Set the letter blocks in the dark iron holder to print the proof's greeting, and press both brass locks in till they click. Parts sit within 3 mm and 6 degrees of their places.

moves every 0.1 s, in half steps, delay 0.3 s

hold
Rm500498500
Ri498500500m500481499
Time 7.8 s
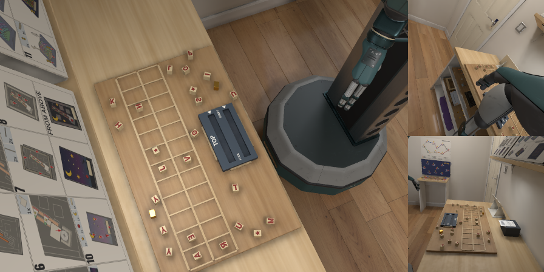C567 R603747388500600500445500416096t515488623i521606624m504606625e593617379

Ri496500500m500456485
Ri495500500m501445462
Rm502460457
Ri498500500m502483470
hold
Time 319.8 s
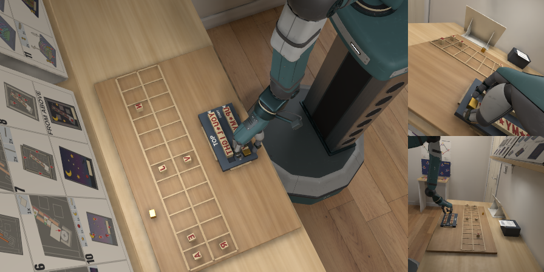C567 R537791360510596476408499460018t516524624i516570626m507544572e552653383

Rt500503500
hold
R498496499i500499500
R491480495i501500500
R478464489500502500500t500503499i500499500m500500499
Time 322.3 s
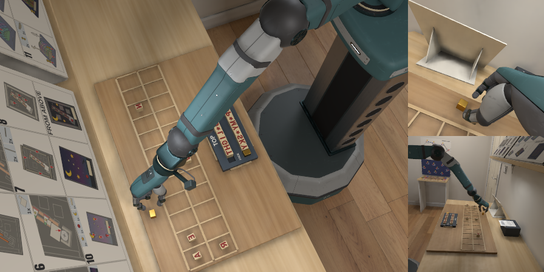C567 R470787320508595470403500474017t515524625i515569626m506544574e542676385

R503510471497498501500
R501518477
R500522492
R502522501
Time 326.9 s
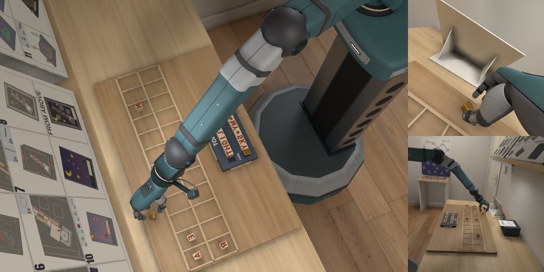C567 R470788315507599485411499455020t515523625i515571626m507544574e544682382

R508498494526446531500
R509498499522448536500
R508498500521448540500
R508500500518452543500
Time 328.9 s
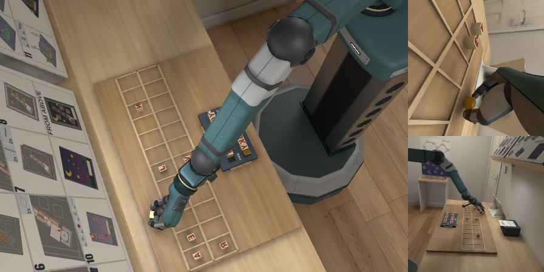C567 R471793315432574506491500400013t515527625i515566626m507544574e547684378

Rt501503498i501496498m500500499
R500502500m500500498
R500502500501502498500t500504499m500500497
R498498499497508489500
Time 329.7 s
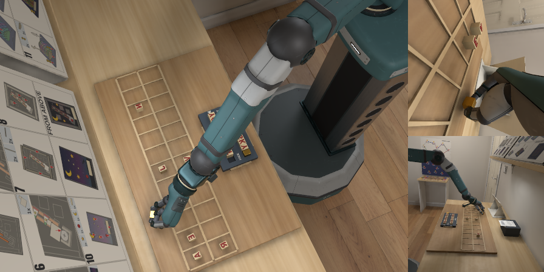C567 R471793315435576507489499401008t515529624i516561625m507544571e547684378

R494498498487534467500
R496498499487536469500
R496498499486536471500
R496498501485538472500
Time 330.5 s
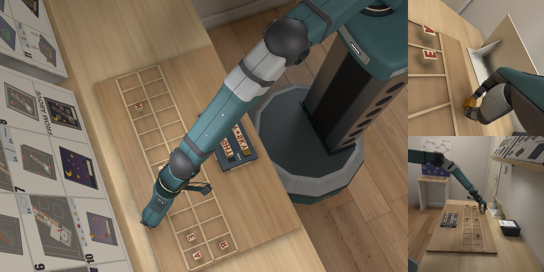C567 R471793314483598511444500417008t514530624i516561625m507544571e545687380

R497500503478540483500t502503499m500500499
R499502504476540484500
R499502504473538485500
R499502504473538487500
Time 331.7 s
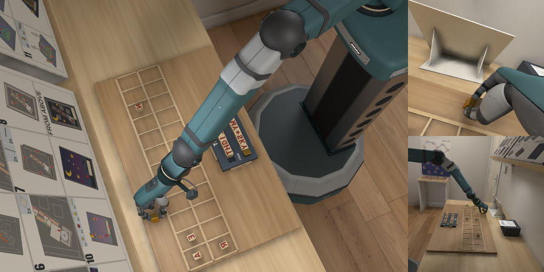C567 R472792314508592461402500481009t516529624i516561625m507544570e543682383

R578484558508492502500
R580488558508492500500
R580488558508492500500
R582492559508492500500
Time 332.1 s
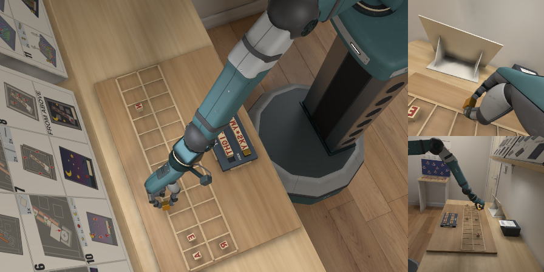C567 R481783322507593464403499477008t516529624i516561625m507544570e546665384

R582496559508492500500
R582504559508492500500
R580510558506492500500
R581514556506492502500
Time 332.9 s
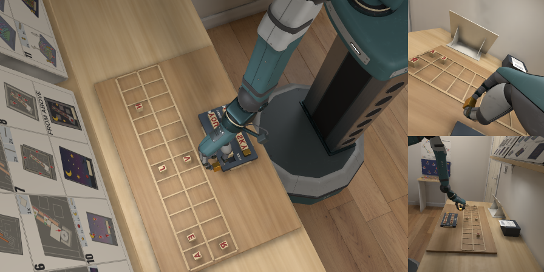C567 R515782349508596474406499466008t516529624i516561625m507544570e552647388

R507504504
hold
hold
R499504504498502499500
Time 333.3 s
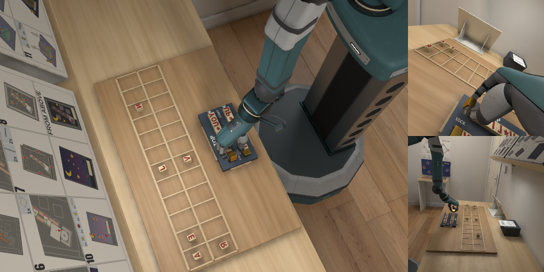C567 R525785356509597477407499462008t516529624i516561625m507544570e552647388

R500510508496504501500t499504500
R500514506
R499512502498502499500
R500510500
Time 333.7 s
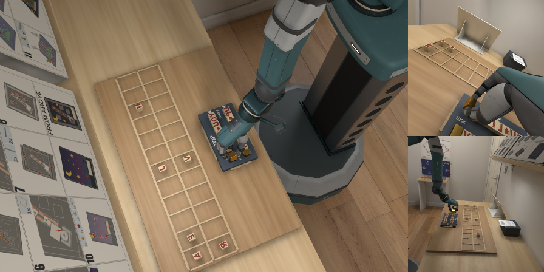C567 R525786356509597476407499464009t516529624i516561625m507544570e552648388

R500508500
R500508500
R500508500
R500506500
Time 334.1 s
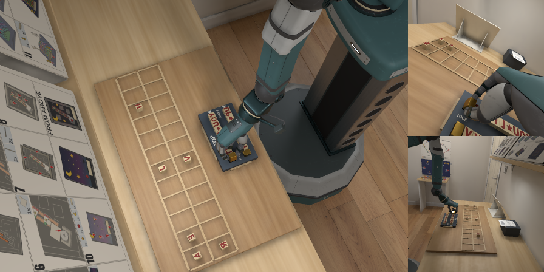C567 R525788357508596475406499465008t515529625i516561625m507544570e551651387

R500506500
R501506498
R501506498
hold
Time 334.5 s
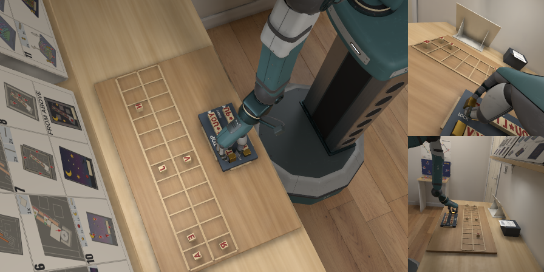C567 R525790357508596475406499465008t515530625i516561626m507544570e550652387

R503504499t501502499i500497499
Rt500501500i500499500
Rt500499500i500501500
Rt500496500i500503500
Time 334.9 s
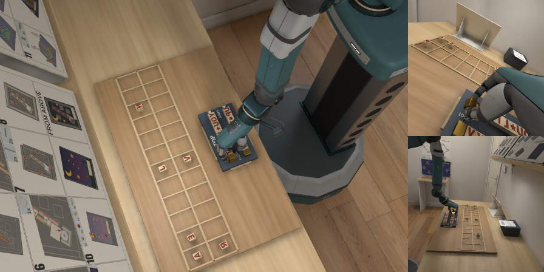C567 R525790356508596474406499465008t515530625i516561626m507544570e550653386

Rt500494500i500505500
Rt501493500i500507500m500500502
Rt501493500i500505500
Rm500500502
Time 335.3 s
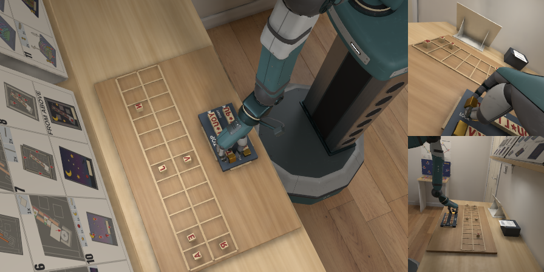C567 R525791356508596474406499465010t514529624i516564626m507544570e550653386

R499502502i499500500m500500502
hold
hold
Rt499501500i500497499
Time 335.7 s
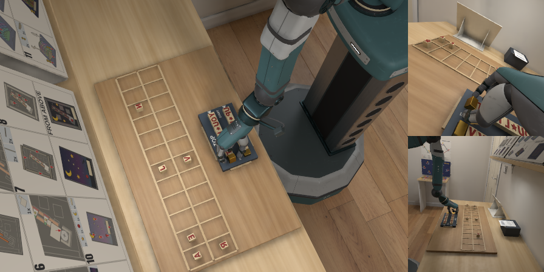C567 R525791356509596475406499465019t516523624i515569626m507544573e550653386

Rt499502500m500500499
R500500500t499503500m500500498
R501496498502496501500m500500497
R499490497506494502500
Rt500500501i500502501m499500502
hold
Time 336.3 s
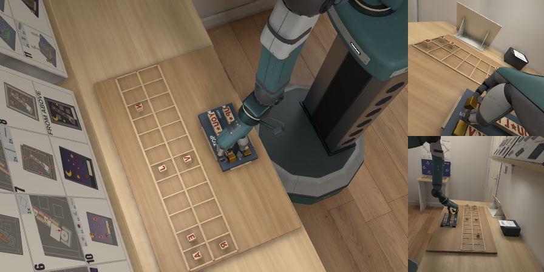C567 R525791356509596475407499465016t516525624i515567625m507544572e550653386

Rt500499500
R500500500500500500500t500500499m500500502
R500498500m500500501
R500498500501500498500t500505500i500494500
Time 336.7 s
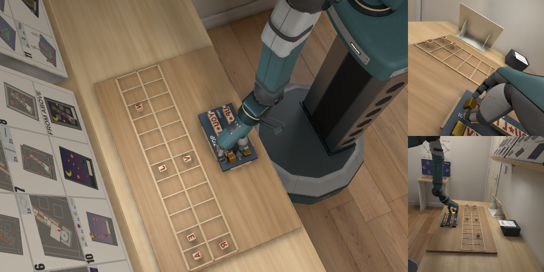C567 R525790356509597477407499462016t515525625i515569626m506544573e551652386

Rt500504501
Ri500493500
Rt500504500i501493500
Rt500505500i501493500
R500500500t500502499i500496499
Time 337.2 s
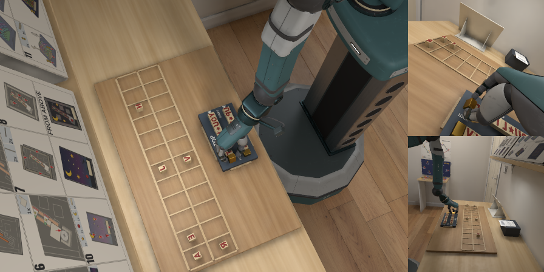C567 R525789356509597478407500462011t515528624i515565626m506544574e551651387

Rt500504499i500495498m500500499
Rm500500497
R500498500
R500496500m500500497
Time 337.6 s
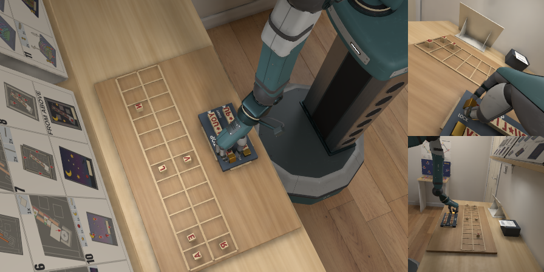C567 R525789356509597478407500462008t515530625i516561627m506544574e551651387

R501492498
R503490497
R504492495
R503494490498500499500
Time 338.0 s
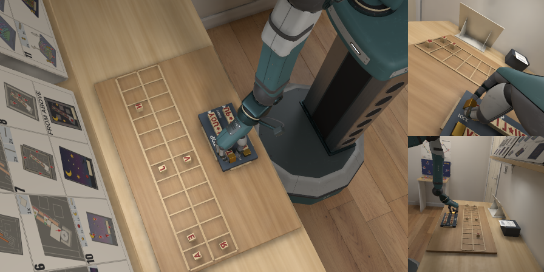C567 R525789356509597478407500462008t515529625i515561626m506544571e551651387

R504498487
R504500489498500499500
R502502492498500499500
R501502496
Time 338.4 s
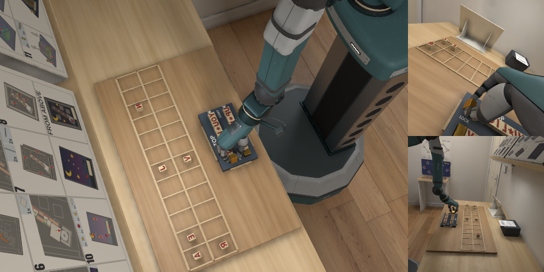C567 R526787355510597477407500462008t515529625i515561626m506544570e552650386

R503504499
R503504499
R501502496498500499500
R502502494
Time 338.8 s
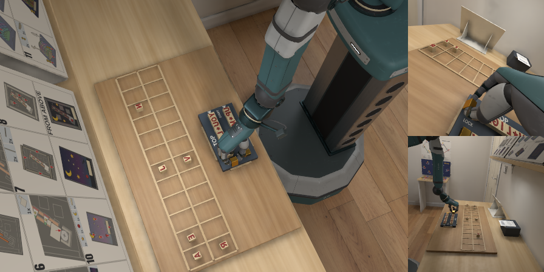C567 R526788353510597476408500462008t515529625i515561626m506544570e552650385

R502502494
R504502495
R503502497
R501502498
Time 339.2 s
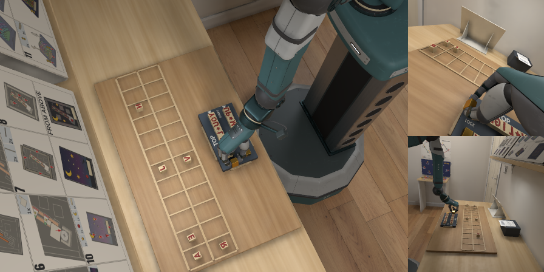C567 R527788352510596475407500462008t515529625i515561626m506544570e552651385

hold
R500496500
R499494504
R497494510
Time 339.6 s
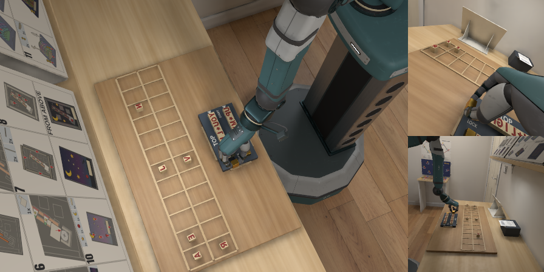C567 R527789351511596475408500462008t515529625i515561626m506544570e553651384

R493496515502500501500
R492498519504500501500
R493500517
hold
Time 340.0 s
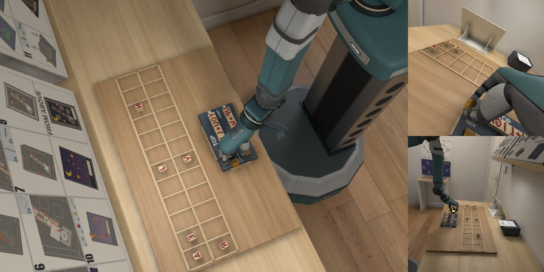C567 R527788352510596475407500462008t515529625i515561626m506544570e553651385

hold
hold
R490498499502500501500
R481496494
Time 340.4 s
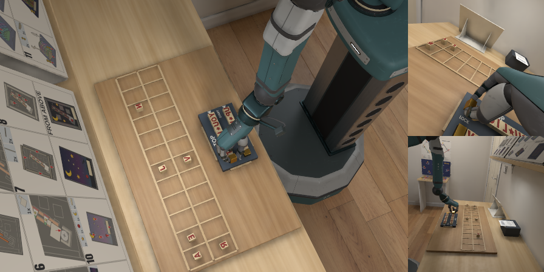C567 R525788355510597477407500462008t515529625i515561626m506544570e552650386

R478498491501498503500
R478500491
R485504493
R493504496
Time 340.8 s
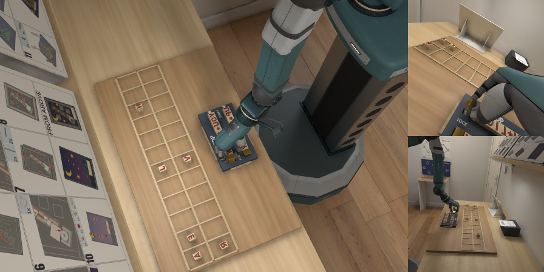C567 R523788355510597478407500462008t515529625i515561626m506544570e551650387

R497504497
R501504498t501503499i500498499
Rt500501500i500499500
Rt500499500i500501500
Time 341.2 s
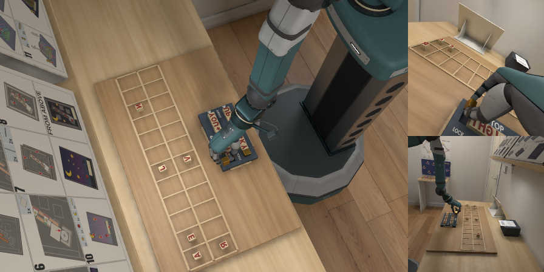C567 R520788353509597478408500461008t515529625i515561626m506544570e551651387

R500500500t500496500i500503500
Rt500495500i500505500
Rt500494500i500508500m500500502
Rt500498500i500505500
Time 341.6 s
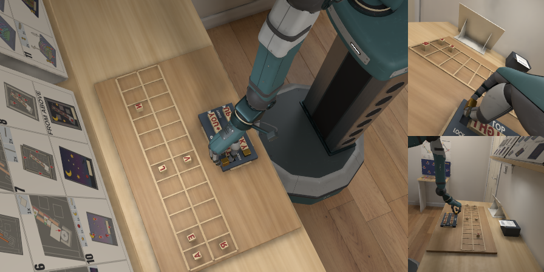C567 R520789353509597478408500461009t515529625i515562626m506544570e550651387

Rt500501500m500500502
Rm500500502
hold
hold
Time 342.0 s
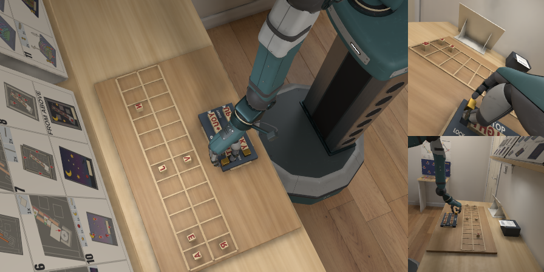C567 R520789352509597478408500461018t515523625i516568626m506544572e550651387

R502500501501502498500
Rt500507499i500493499
hold
Ri500494500
Rt500504500i500496500
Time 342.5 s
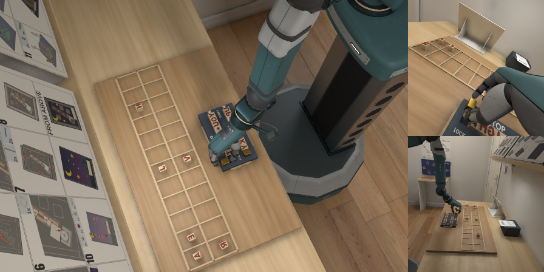C567 R520789353509597478408500462016t515525625i516569626m506544574e551651387

Rt500501499i500498499
Rm500500498
Rm500500497
R502496501t500504500i500497500
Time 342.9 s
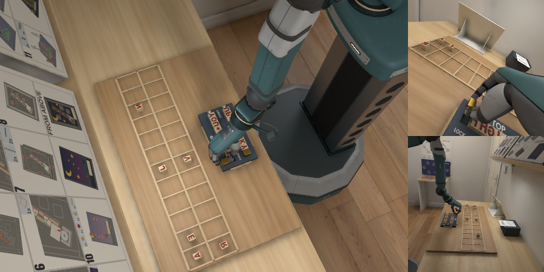C567 R520789353509597478408500462008t515530625i515563626m506544574e551651387

R503492503
R510492507
R515496511498500499500
R519498512
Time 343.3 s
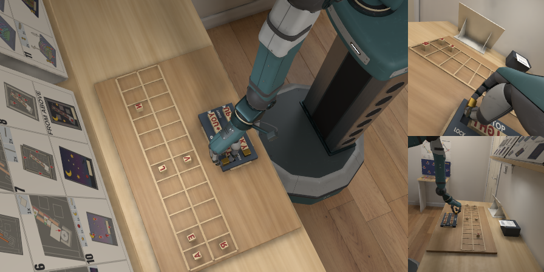C567 R521788353510597478408501462008t515530624i515562625m506544571e551651387

R519500512
R512500508
hold
hold
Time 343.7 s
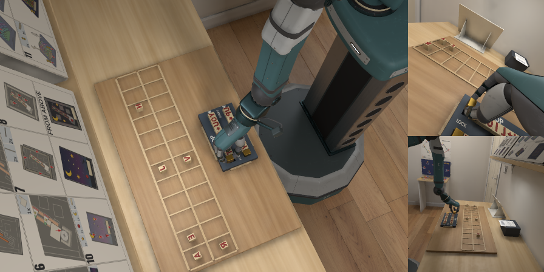C567 R524788355509597478407500462008t515531625i515563626m506544571e551650387

hold
R500502500496504499500
R501504503494508498500
R501506503
R500506500497502501500
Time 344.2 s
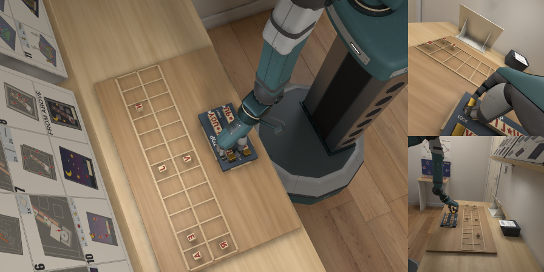C567 R525788356510597478407500462008t515531625i515563626m506544571e551650387

R500508500
R500508500500500500500
R500506500
R500506500
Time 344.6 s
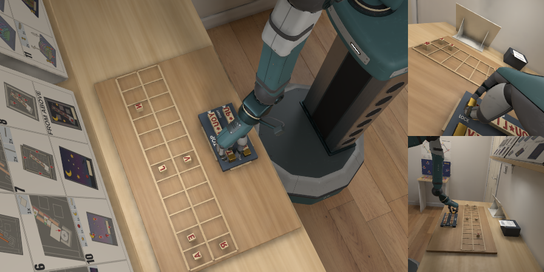C567 R525789356509596474406500465008t515531625i515563626m506544571e551651387

hold
R500502500t500502499m500500499
Rt500501500i500499500
Rt500499500i500501500m500500501
